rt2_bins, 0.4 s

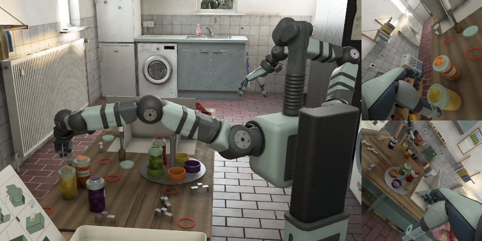R 353 -58 333, 0 -1 -100, 63 78 -1, 81, tips 13 -10 103, 18 89 104, 3 90 105, -11 90 102. L 415 699 166, 1 0 -100, -100 -10 -1, 74, tips 13 4 105, 20 -83 106, 6 -83 106, -8 -34 55. Base. Camera -886 874 720, 85 -41 -31, -44 -90 0

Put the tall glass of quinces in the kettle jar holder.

0 128 128 128 128 128 128 0 128 128 128 128 128 128 128 128 128 128 128 128 128 130 125 128 128 130 19 128 128 128 128 128 128 128 128 128 128 128 128 128 128 128
